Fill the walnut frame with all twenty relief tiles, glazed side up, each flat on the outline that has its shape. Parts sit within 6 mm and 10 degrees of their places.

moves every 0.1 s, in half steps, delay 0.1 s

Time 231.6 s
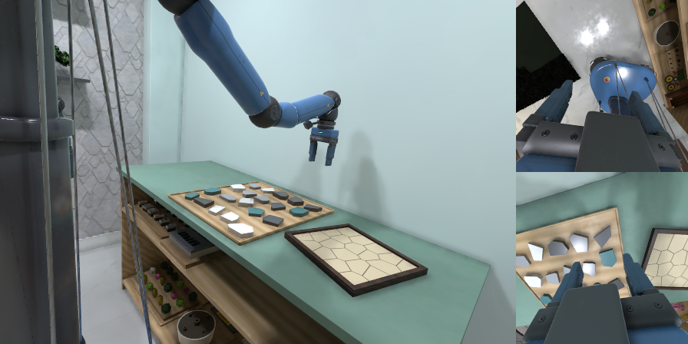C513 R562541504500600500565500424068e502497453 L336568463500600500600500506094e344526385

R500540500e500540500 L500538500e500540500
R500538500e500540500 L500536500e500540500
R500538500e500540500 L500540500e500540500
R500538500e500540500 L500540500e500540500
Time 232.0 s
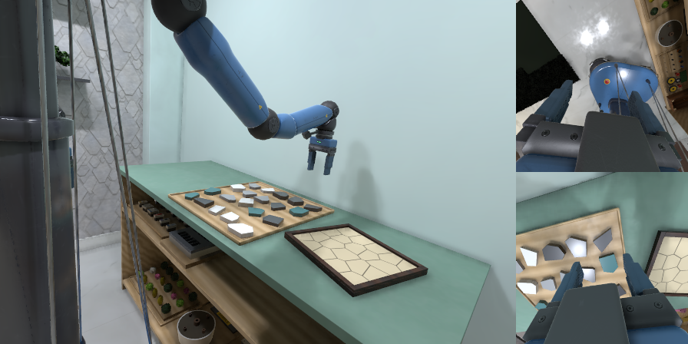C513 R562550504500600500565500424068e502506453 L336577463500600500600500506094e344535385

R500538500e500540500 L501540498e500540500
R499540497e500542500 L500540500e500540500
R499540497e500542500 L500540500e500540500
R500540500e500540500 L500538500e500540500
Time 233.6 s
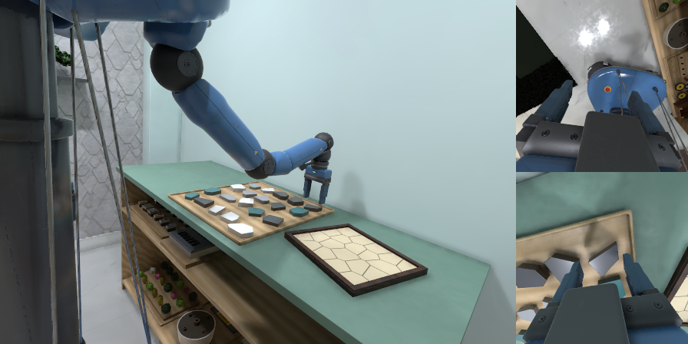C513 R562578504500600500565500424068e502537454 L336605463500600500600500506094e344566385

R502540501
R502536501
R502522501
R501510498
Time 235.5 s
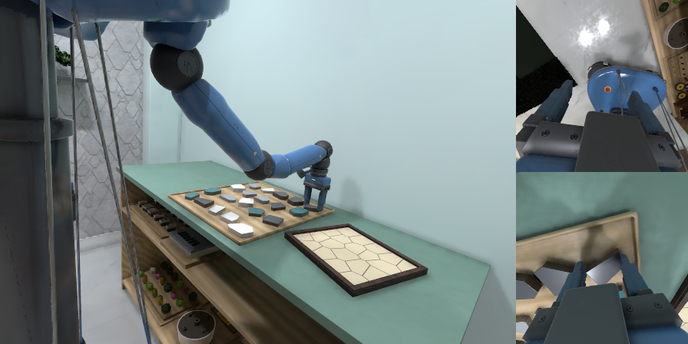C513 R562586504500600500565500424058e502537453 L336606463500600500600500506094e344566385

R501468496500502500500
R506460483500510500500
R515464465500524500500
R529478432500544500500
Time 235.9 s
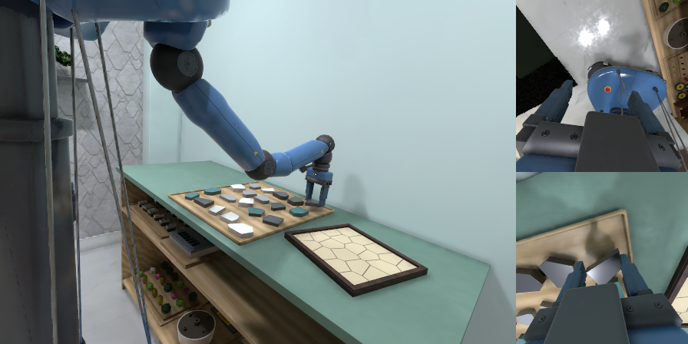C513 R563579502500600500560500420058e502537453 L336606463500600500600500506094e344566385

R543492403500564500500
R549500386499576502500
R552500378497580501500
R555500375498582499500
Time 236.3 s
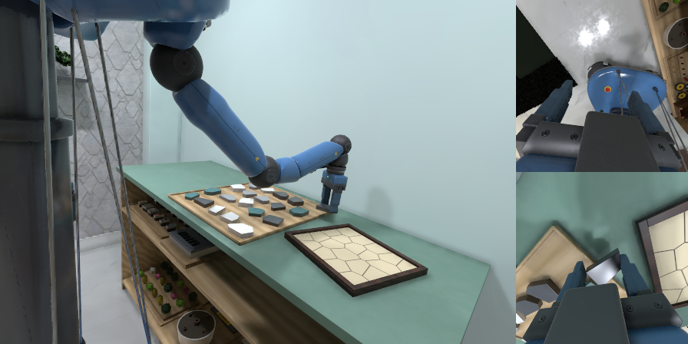C513 R573577480499600500514500401058e506540443 L336606463500600500600500506094e344566385

R554500377500582500500
R553500376500582500500
R553498375498582499500
R554498377498580499500
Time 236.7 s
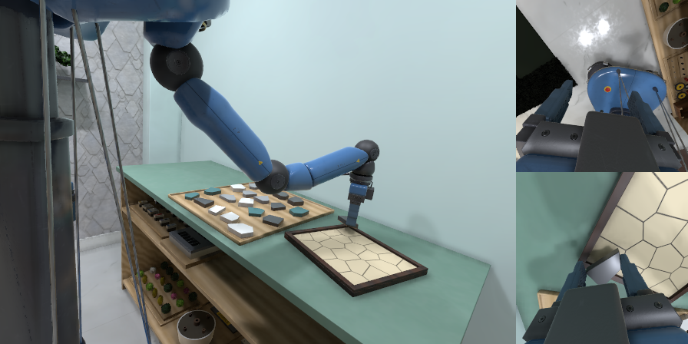C513 R585577452499600500453500412058e511540430 L336606463500600500600500506094e344566385

R554498377500582500500
R554500377501582498500
R554500379499580497500
R547506392498572499500
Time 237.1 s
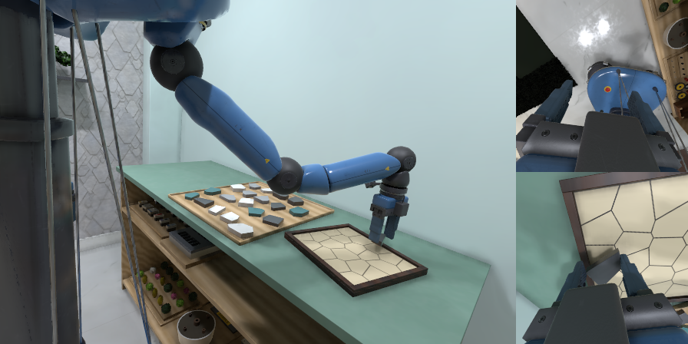C513 R597578425500600501410500457058e518536418 L336606463500600500600500506094e344566385

R539512410498560499500
R527516437500542500500
R517514464500524500500
R507506486498510499500
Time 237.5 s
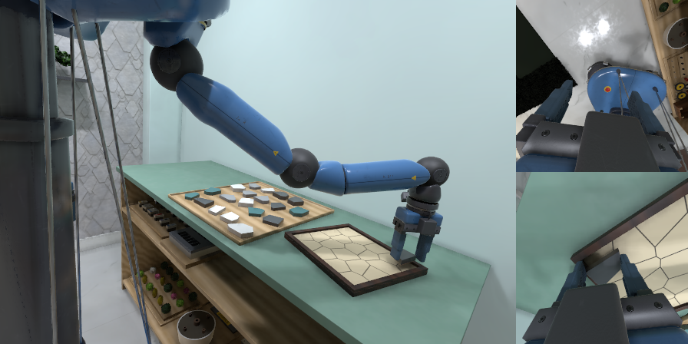C513 R605580407499600501400499496058e525528409 L336606462500600500600500506094e344566385

hold
R499498502501500498500
hold
hold
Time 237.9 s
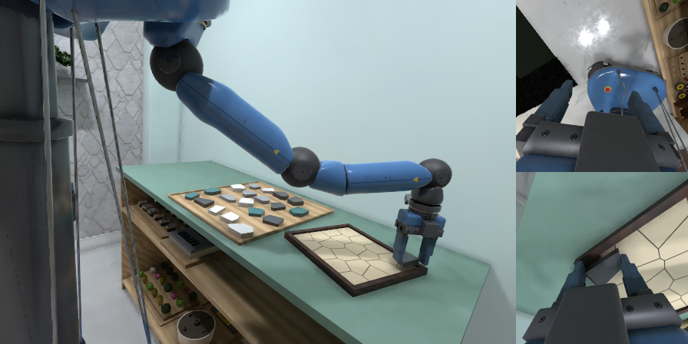C513 R605581406500600500400500498058e526527408 L336606463500600500600500506094e344566385

R500502500
R502506501
R503510499
R503512499
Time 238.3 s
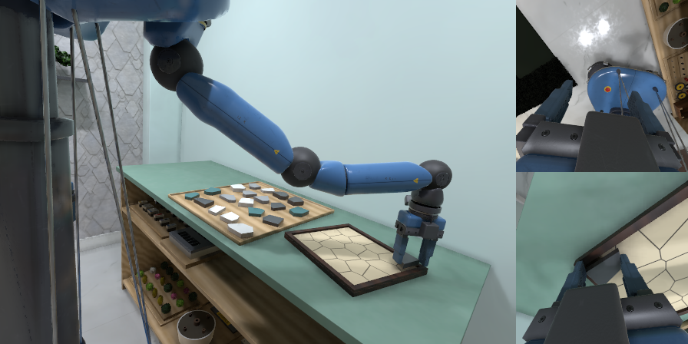C513 R606582406500600500400500498058e526527408 L336606463500600500600500506094e344566385

R503510499
R504504499500500500510
R504502499500500500504
hold
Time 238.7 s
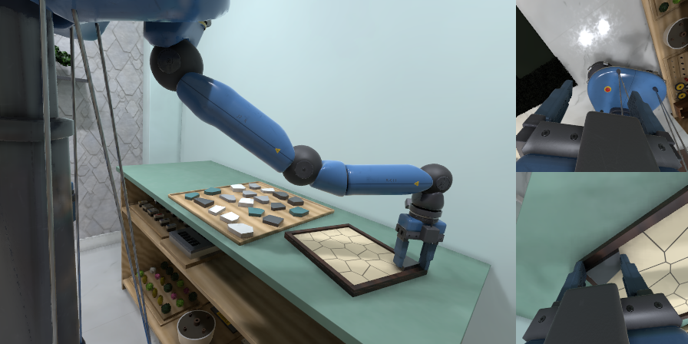C513 R607584406500600500400500498058e526526408 L336606463500600500600500506094e344566385

hold
hold
hold
hold
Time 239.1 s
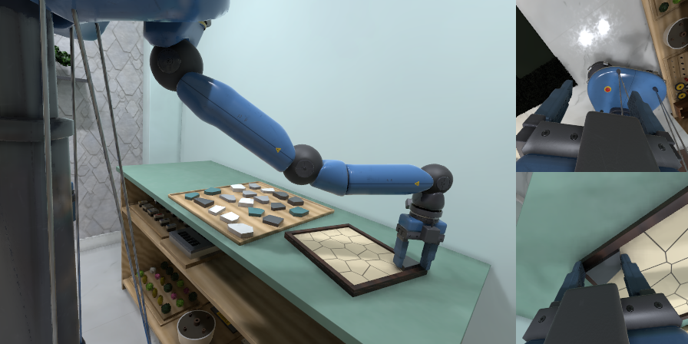C513 R607584406500600500400500498062e527525408 L336606463500600500600500506094e344566385

hold
R500490500
R499480502500498500500
R495474515500494500500
R488476534500488500515
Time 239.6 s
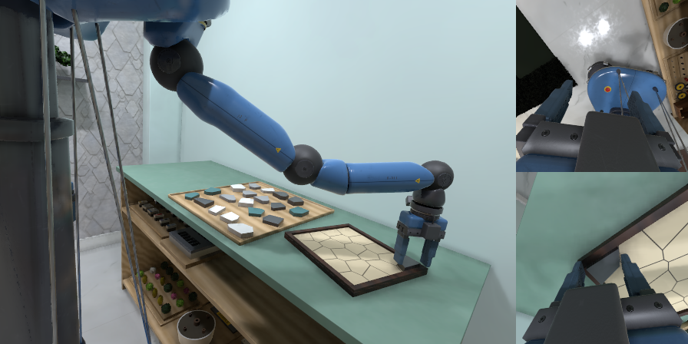C513 R607581407500600500400500497062e527525408 L336606463500600500600500506094e344566385

R481486565500476500500
R470494596500464500500
R460500613499458502500
R456500618499456502500
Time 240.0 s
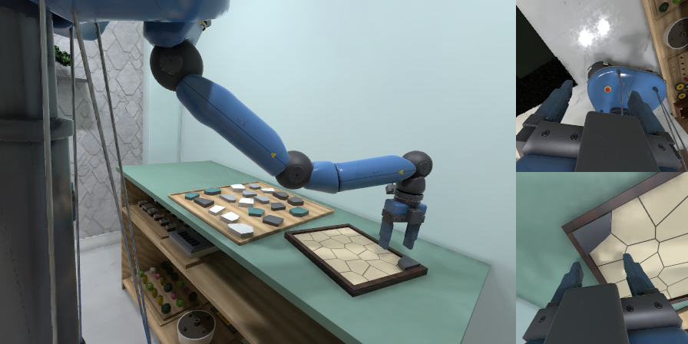C513 R601579423500600500403500476076e523530414 L336606462500600500600500506094e344566385

R453500619500456500500
R449500620500454500500
R445500618502454501500
R443500618502456501500
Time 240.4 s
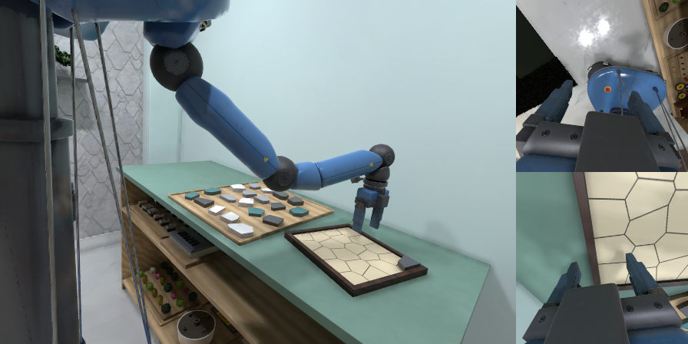C513 R590579450500600500417500444077e516537427 L336606463500600500600500506094e344566385

R439500616500456500500
R436500613500456500500
R432500614501456503500
R431498611502456501500
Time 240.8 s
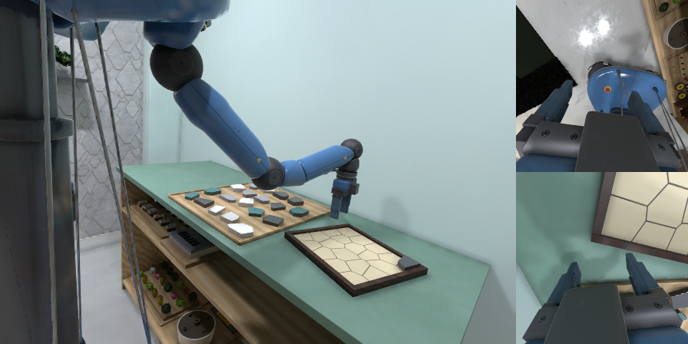C513 R576579475500600500441500420077e508540438 L336606463500600500600500506094e344566385

R429498610500454500500
R426500607500456500500
R424500607500456500500
R420500605502456501500
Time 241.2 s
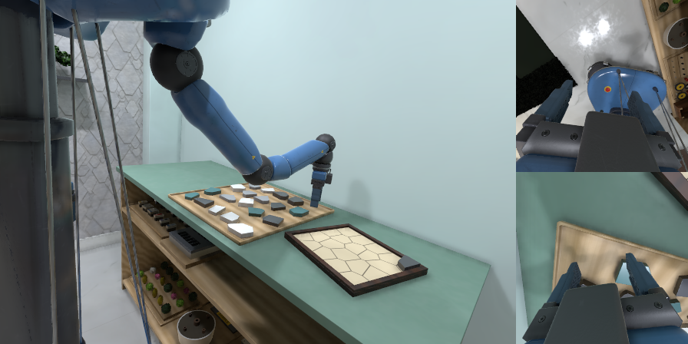C513 R560579500500600500471500404077e501540449 L336606463500600500600500506094e344566385

R417498602501456503500
R416498599500456500500
R412500598500454500500
R411500596502454501500
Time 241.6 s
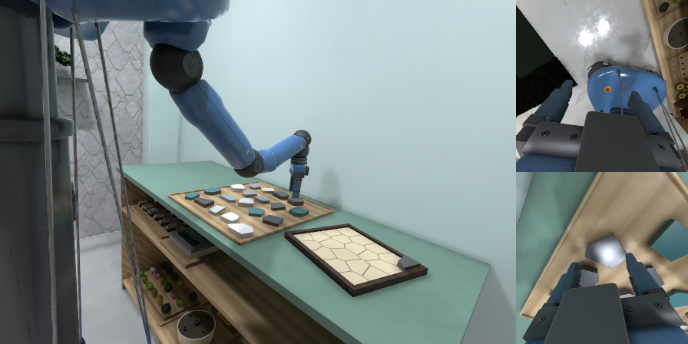C513 R541579522500600499506499400077e493538460 L336606463500600500600500506094e344566385

R410498593502456501500
R407498588500456500500
R405498587500456500500
R407500583502456501500
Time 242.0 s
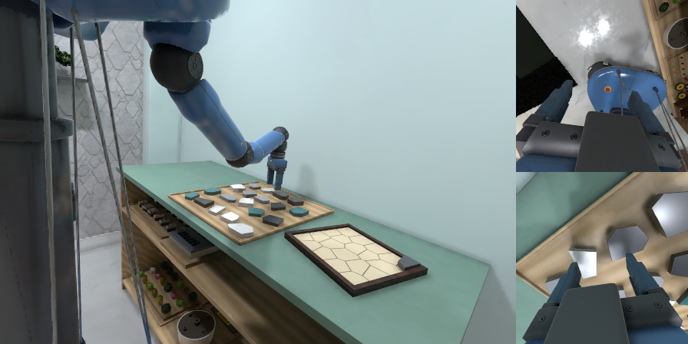C513 R520579543500600499540499408077e485533472 L336606463500600500600500506094e344566385

R413506571502460501500
R427512557500468500500
R450512539500478500500
R470510523502486501500
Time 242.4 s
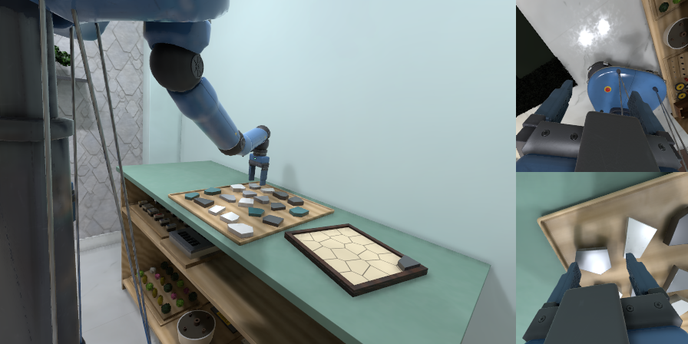C513 R503581557501600499563499423077e476525481 L336606463500600500600500506094e344566385

R488506511
hold
R500498500
hold
R500502500
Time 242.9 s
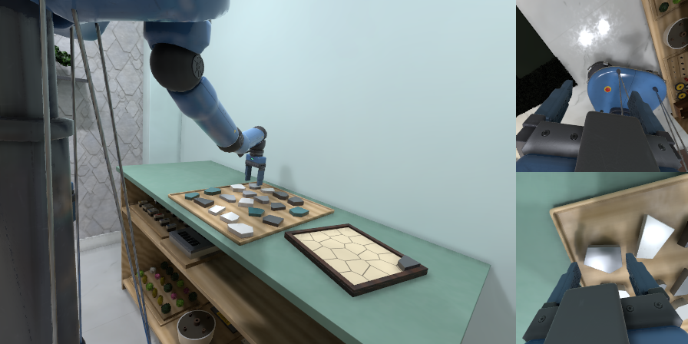C513 R500582559500600500566500425077e475523483 L336606463500600500600500506094e344566385

R500514500
R500524500
R499518497
R500506500
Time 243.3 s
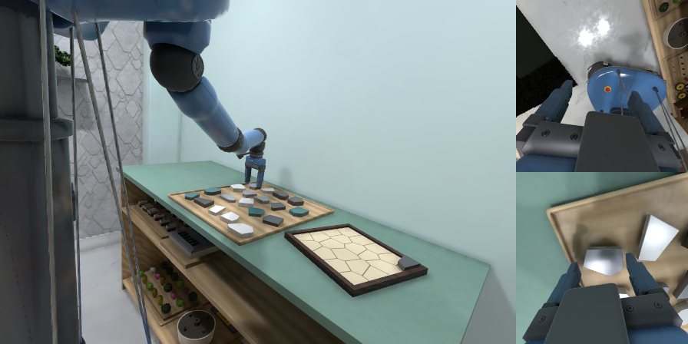C513 R500585559500600500566500425077e475523484 L336606463500600500600500506094e344566385

R500500500
R500498500500500500481
hold
R500500500
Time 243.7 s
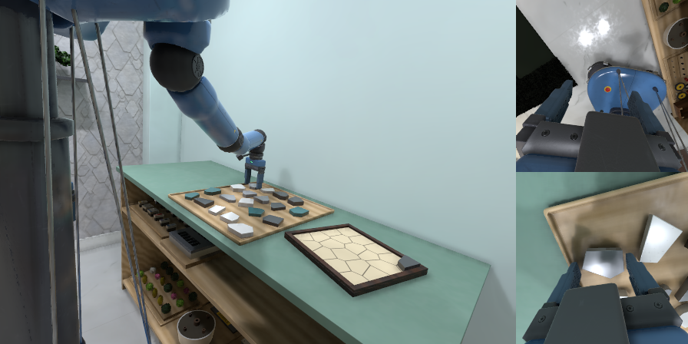C513 R500586559500600500566500425077e475523483 L336606463500600500600500506094e344566385

hold
hold
hold
hold
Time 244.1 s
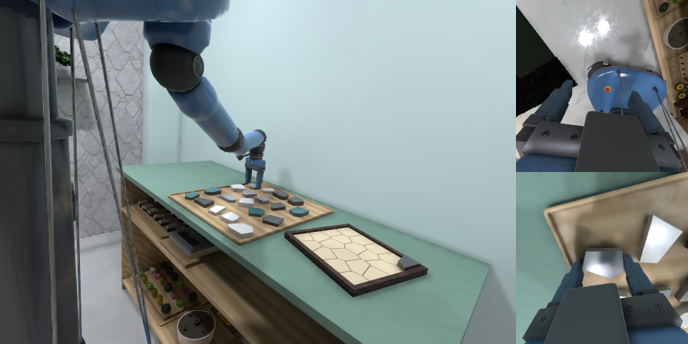C513 R500586559500600500566500425067e475523484 L336606463500600500600500506094e344566385

hold
R500484500
R503466499500502500500
R512460489500504500500
R528464476500508500500
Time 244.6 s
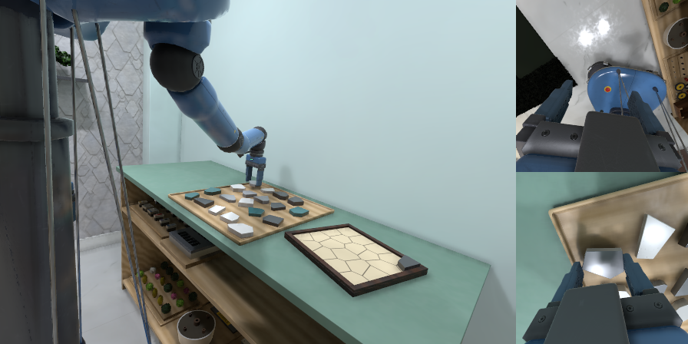C513 R501581559500600500566500425067e475523483 L336606463500600500600500506094e344566385

R555478454499516502500
R579492435499522502500
R592500420500526500500
R595500413498528499500
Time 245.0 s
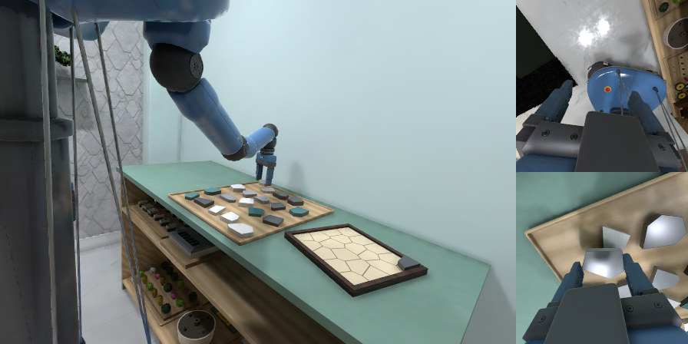C513 R514577548499600500555501417067e480529477 L336606463500600500600500506094e344566385

R592500410498530499500
R590498407498530499500
R589498404500528500500
R588498402500528500500
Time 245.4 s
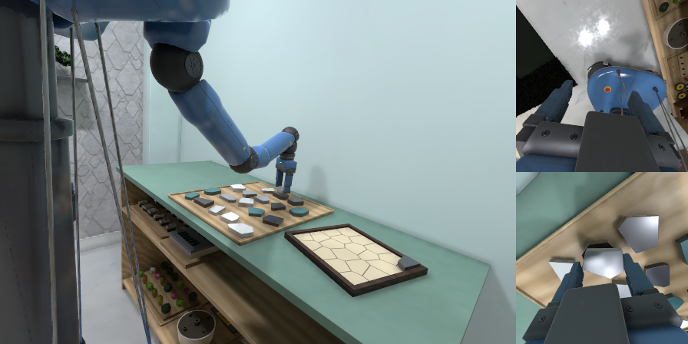C513 R535577528500600500535500406067e488536466 L336606463500600500600500506094e344566385

R584500401498528499500
R583500398498528499500
R579500397500528500500
R576498393500528500500
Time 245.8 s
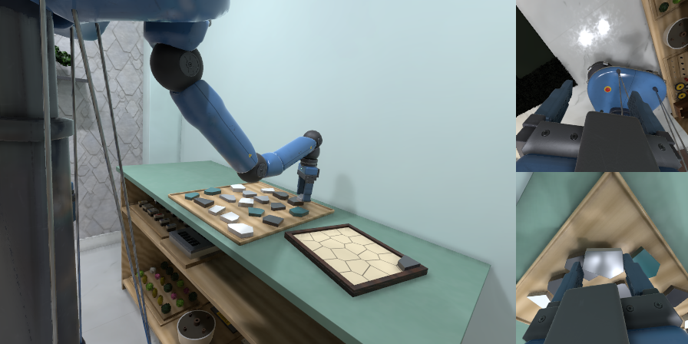C513 R554577505499600500514500401067e497540455 L336606463500600500600500506094e344566385

R573500390498530499500
R571500390498530499500
R569498391500528500500
R567498388500528500500
